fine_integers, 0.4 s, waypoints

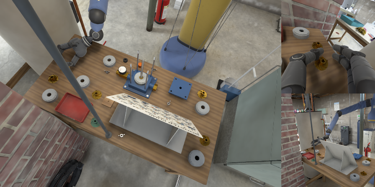R 1132 -484 84, 79 -46 -41, -35 -89 30, 26, tips 0 -25 177, 15 24 178, -15 24 178. Base. Camera 1378 186 900, -37 -19 -91, -55 83 6
113240,-48368,8431,23038,-2143,13603,2631,0,-2520,17669,1517,2355,17818,-1517,2367,17770,0,0,0

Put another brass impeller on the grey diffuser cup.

113200,-48348,3181,23034,-2138,13606,2639,0,-2592,17676,1517,2335,17793,-1517,2379,17765,0,0,2
